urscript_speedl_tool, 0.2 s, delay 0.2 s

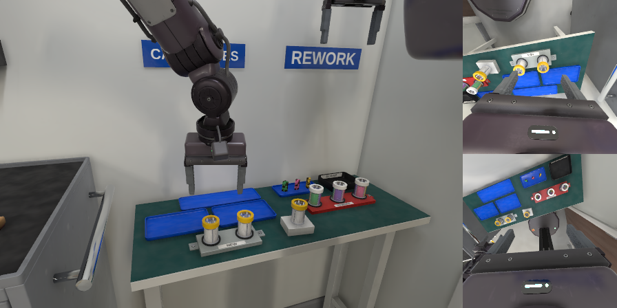R 286 -57 683, 0 100 0, 100 0 8, 110. L -28 251 480, -1 98 21, -100 0 -5, 90. Base. Camera 439, 1 34 94, 100 -2 0

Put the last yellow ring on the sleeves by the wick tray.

halt
